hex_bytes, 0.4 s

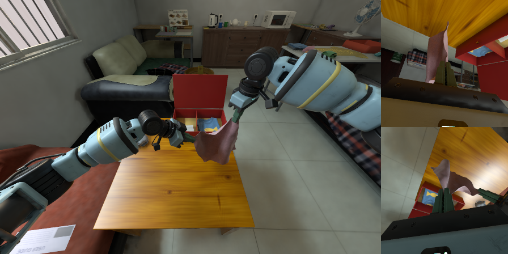R 178 329 374, -6 100 5, -76 -1 -65, 2. L 6 437 360, 67 70 23, -31 -1 95, 2. Base. Head 0 45. Camera 1233, 0 71 71, 100 0 0

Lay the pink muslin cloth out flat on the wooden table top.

84471B8B27FE7BA4EFF8F77289078C848A3391DFF3800800800800800
